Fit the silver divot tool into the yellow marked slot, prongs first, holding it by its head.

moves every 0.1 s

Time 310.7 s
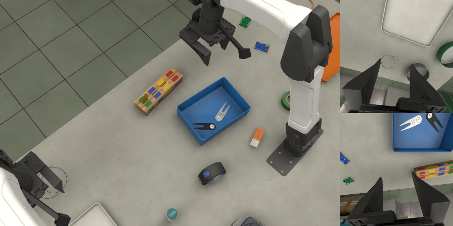C567 R534701380500600500429500430075 L428699275500600500429500429075

R500500500500500500460
R500501494500507500460
R501503484500517500460
R502504476500525500477
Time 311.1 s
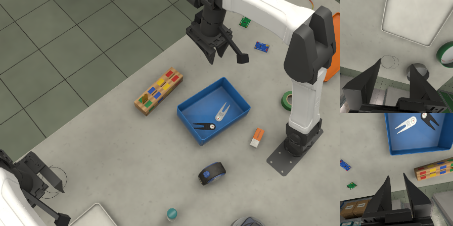C567 R534702376500600499420500440034 L428699275500600500429500429075

R502505473500528500500
R503505472500529500500
R502505472500529500500
R502505472500530500500
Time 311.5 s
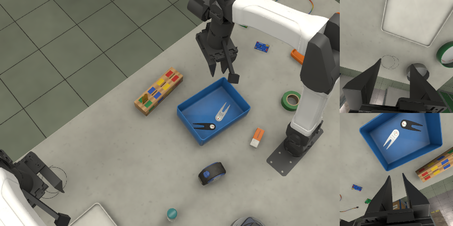C567 R535703367500600499405499469030 L428699275500600500430500429075

R502505472500530500500
R502505472500530500500
R502505472500529499500
R503505472500529499500
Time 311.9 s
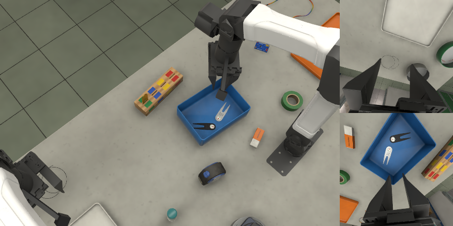C567 R535705356500600500400500507030 L428699275500600500429500429075

R503505472500529500500
R502507474501528500500
R501509477501525500500
R501513481500520500500
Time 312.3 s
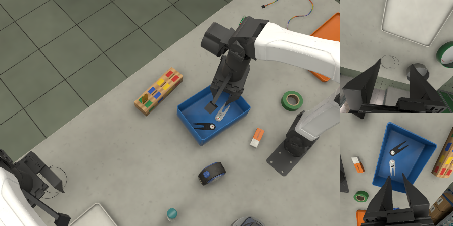C567 R536708345500600500411500545030 L428699275500600500430500429075

R501517485500515500500
R501515491500510500500
R501508496
hold
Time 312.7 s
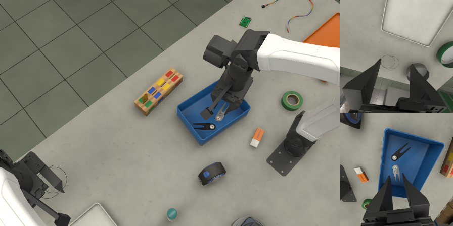C567 R537713342500600500416500555030 L428699275500600500430500429075

hold
R500503500
R501513501501502498500
R503524502501503497500
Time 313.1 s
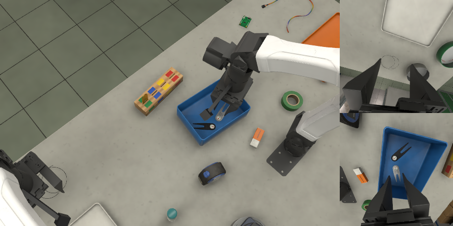C567 R537716342501600500417501556030 L428699275500600500430500429075

R503530502501503497500
R502527501501502498500
R502518501
hold
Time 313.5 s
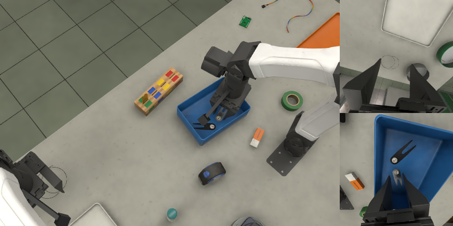C567 R538724343503600501418502557030 L428699275500600500430500429075

hold
hold
R500506501500501500500
R500511501
R500512501
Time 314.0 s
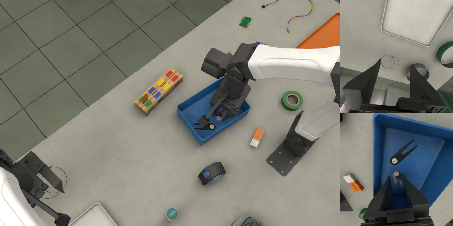C567 R538726343503600501419502558030 L428699275500600500430500429075

R500510501
R500508501
R500507500
R500505500
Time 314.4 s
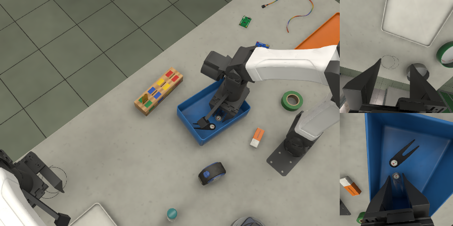C567 R538729343503600501419502558030 L428699275500600500430500429075

hold
hold
R500503501
R500502501501500500497
hold
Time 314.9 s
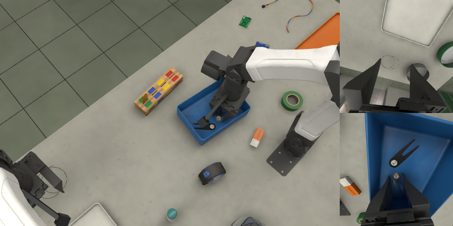C567 R538729343503600501418502558028 L428699275500600500430500429075

R499502502501500500497
hold
R499502502501501500497
hold
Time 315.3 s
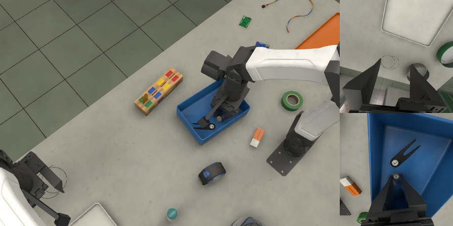C567 R538729343504600500418503558022 L428699275500600500430500429075

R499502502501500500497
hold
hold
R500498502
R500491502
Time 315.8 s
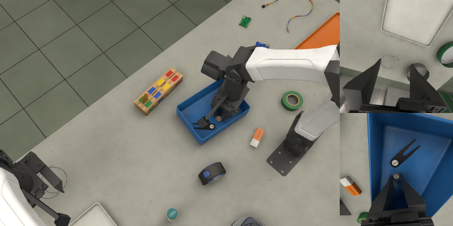C567 R538729343505600500418504557021 L428699275500600500430500429075

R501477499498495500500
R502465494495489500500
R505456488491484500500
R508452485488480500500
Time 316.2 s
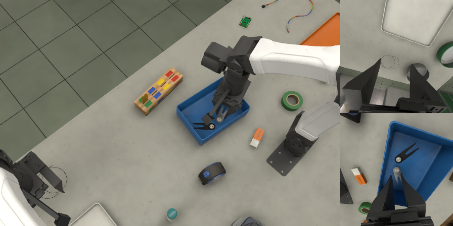C567 R539718341504600495412506548019 L428699275500600500430500429075

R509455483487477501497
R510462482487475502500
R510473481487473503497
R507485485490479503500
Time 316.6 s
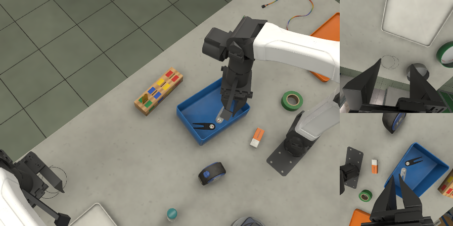C567 R542703334506598480402510517013 L428699275500600500430500429075

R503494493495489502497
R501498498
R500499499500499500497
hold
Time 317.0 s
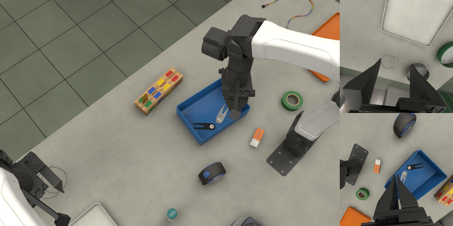C567 R543702332507597476401509507005 L428699275500600500430500429075

R500500500500500500497
R500500500
R498503504503499500536
R494510513511498501500
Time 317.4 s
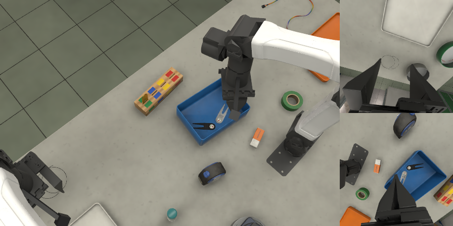C567 R543702333507597477401509506011 L428699275500600500430500429075

R492515520516497502500
R492518522516497503500
R493519518513498503500
R495521513509499502500
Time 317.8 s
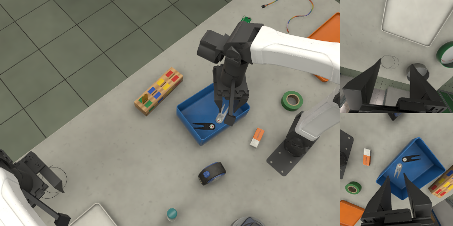C567 R540708340504600496400504504036 L428699275500600500430500429075

R497518508506499501500
R499510504
R500504502
hold
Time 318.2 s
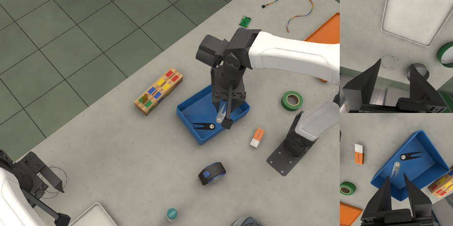C567 R539713342503600502400503503036 L428699275500600500430500429075

hold
R500512501500500499500
R499524502499500498500
R498531502
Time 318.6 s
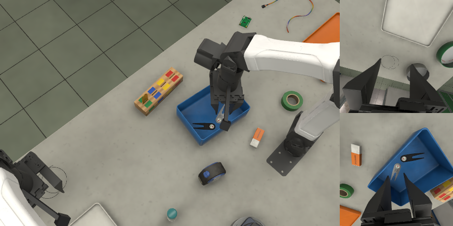C567 R539718342504600501400504504036 L428699275500600500430500429075

R499531502
R500527501
R500522501
R500516501
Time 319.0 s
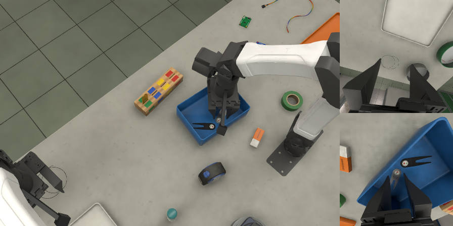C567 R539728343505600500400505504036 L428699275500600500430500429075

R500511500
R501506500
hold
hold
hold
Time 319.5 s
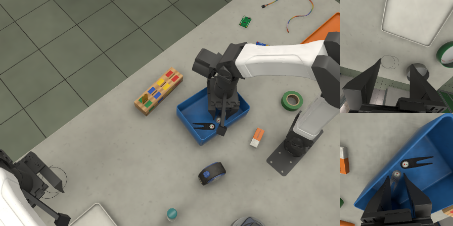C567 R539729342504600500400504503036 L428699275500600500430500429075

R501502501501500499497
hold
hold
R501503501501500499497
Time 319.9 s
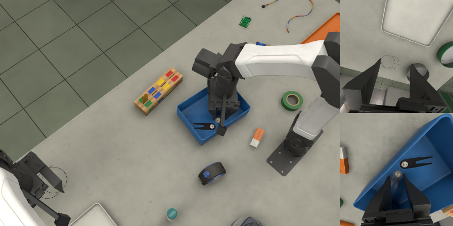C567 R538729342504600500400504503030 L428699275500600500430500429075

hold
R502502501500500499497
hold
R502502501501500499497
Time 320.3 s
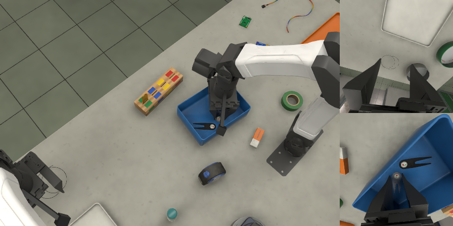C567 R538729342504600500400504504025 L428699275500600500430500429075

hold
R502503501501500499497
hold
R502502501501500499497
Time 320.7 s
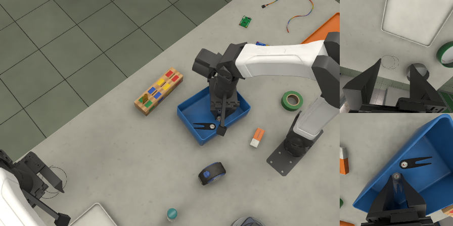C567 R538729342504600500400504503022 L428699275500600500430500429075

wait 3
R502499501
R502496502
R501496503
R499498503
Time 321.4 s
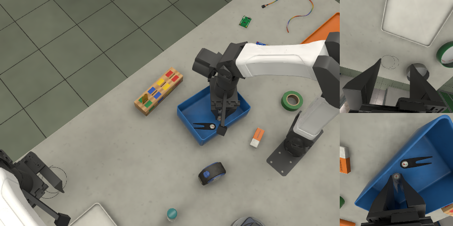C567 R539728343504600500400504504021 L428699275500600500430500429075

R499502503
R500505503500500499509
R500505502
R500502501
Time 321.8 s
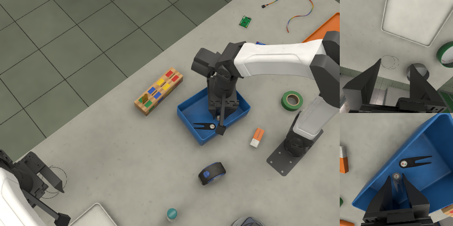C567 R538729343504600500400504504030 L428699275500600500430500429075

R500497501
R500493501501500500500
R500490500
R500490499
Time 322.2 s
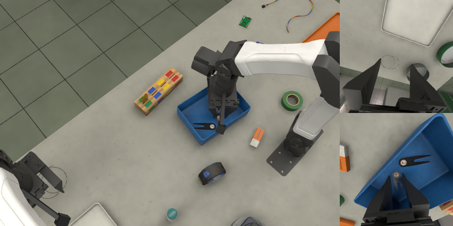C567 R538727343504600500400504504030 L428699275500600500430500429075

R500494498
R500498498
hold
hold
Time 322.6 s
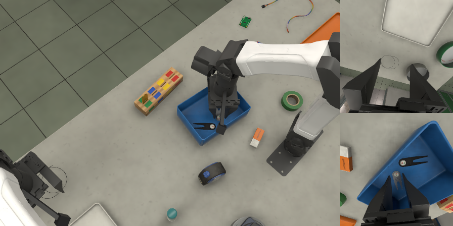C567 R538725342504600500400504503030 L428699275500600500430500429075

hold
R501504502501501500500
R501507503
R501508502
R501507502500501500500
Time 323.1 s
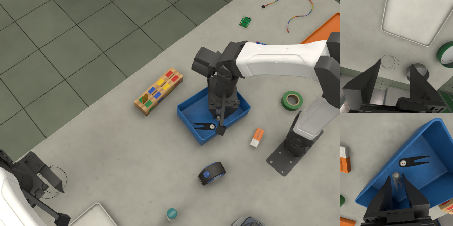C567 R538727343504600501400504504030 L428699275500600500430500429075

R500507501
R500506501
hold
hold
hold
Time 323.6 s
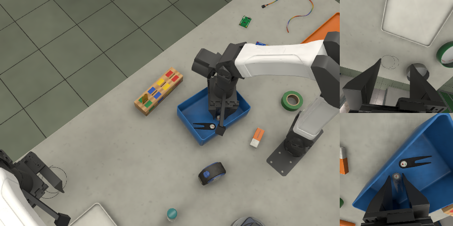C567 R538729343504600501400504505030 L428699275500600500430500429075

R501502500500500500497
hold
R501502500501500499497
hold
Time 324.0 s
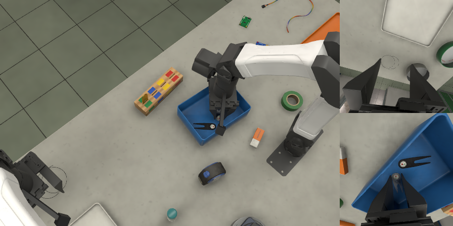C567 R538729343504600500400504505024 L428699275500600500430500429075

R501502501500500500497
R501502501500500500500
R501502501501500499497
R501502501501500499500
R501501501
R501497501
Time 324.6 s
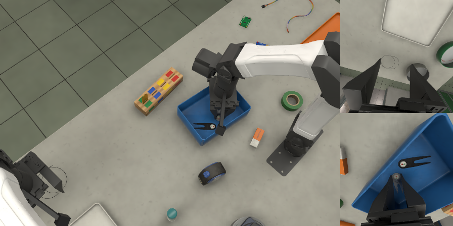C567 R538729343503600500400503505021 L428699275500600500430500429075

R501492501
R501486501
R501482501
R501486501
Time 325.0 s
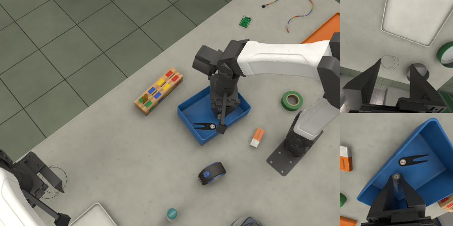C567 R538725343504600500400504505021 L428699275500600500430500429075

hold
hold
hold
R500481501
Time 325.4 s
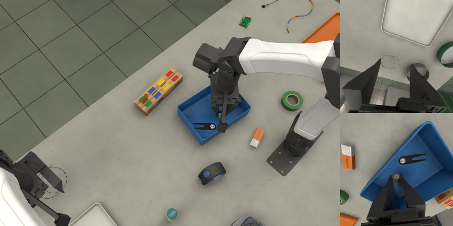C567 R538723343504600500400504505021 L428699275500600500430500429075

R500462501
R501452500501499500500
R502452498500498499500
R504458495498495500500
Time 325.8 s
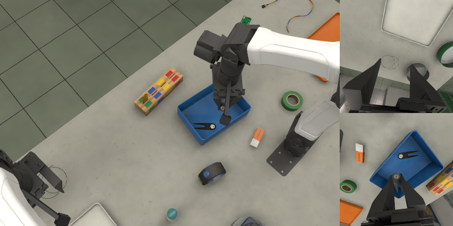C567 R538708342503600500400503503021 L428699275500600500430500429075

R507466490495491500500
R510476483492486501500
R512484478489482502500
R514491474487478503500
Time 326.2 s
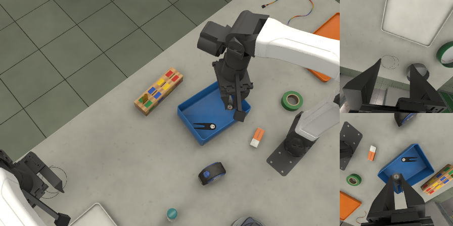C567 R541698338503600493401503490021 L428699275500600500430500429075

R515497472486475504500
R516501470485474504500
R515503471486475503500
R512508476487479500500
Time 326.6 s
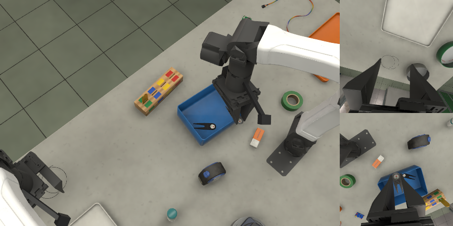C567 R547697326505597474410493457021 L428699275500600500430500429075

R510515480487483496500
R508523486488489490500
R506528491489494485500
R504533495489497482500
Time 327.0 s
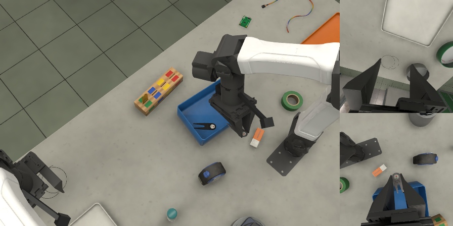C567 R551705321520590462418494443021 L428699275500600500430500428075

R504534497490499481500
R502524498493500487500
R501511499
hold
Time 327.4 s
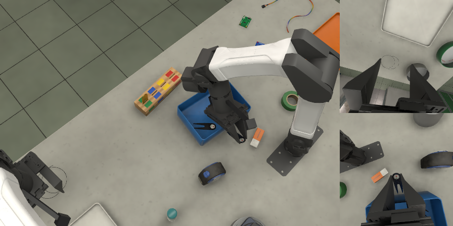C567 R551714320536581454418504443021 L428699275500600500430500429075

hold
R499499501499500500496
R497499503498500500509
R496499504
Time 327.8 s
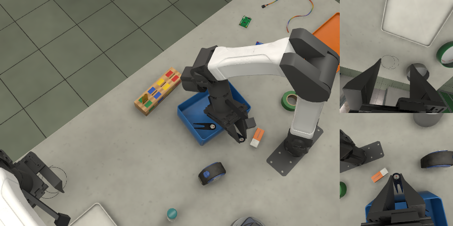C567 R551714321536581453418504443021 L428699275500600500430500428075

R496498504
R496493505499500499509
R495489507500500500509
R495488508503500503509
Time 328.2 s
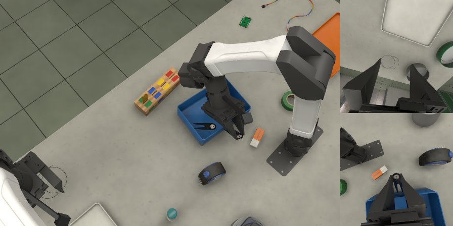C567 R549712323536581453418503443022 L428699275500600500430500429075

R495489508508500506509
R495491508513500509509
R496492508517501511509
R495494508519500513509
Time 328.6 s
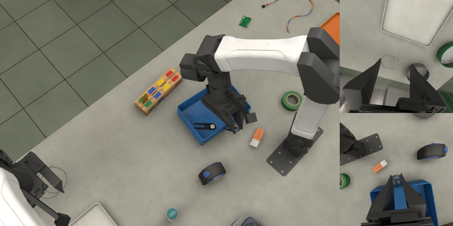C567 R548709325529588462418503443022 L428699275500600500430500429075

R496495507521500514509
R495496507522500515509
R496496506523501515509
R496497506524501516509
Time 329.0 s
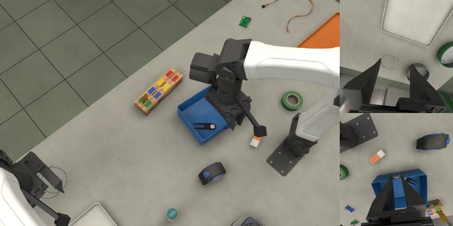C567 R546707328511599488417502444022 L428699275500600500430500429075

R496498505524501516500
R497499505525500517500
R497499504525500517500
R498499504526500517500
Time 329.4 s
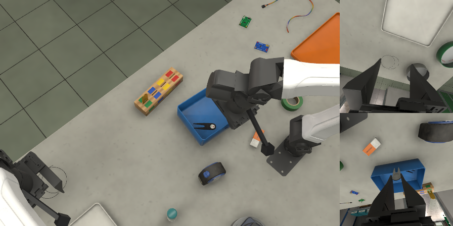C567 R544706329489597519417501445022 L428699275500600500430500429075

R498499503525501517500
R500497501517501512500
R502496498508501506500
R502497498
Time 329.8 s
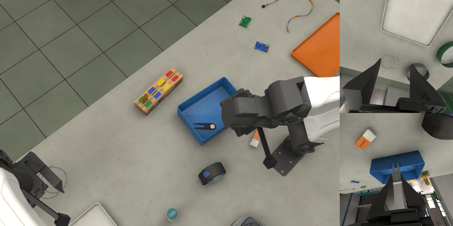C567 R544705330472585544416500446022 L428699275500600500430500428075

R502499499501500500500
hold
hold
R497489502500500500492
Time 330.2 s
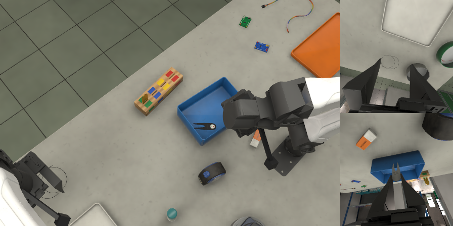C567 R544705329472585544416501445022 L428699275500600500430500429075

R494479505500500499500
R486477511498499498500
R479481518497498497500
R469488526496496496500
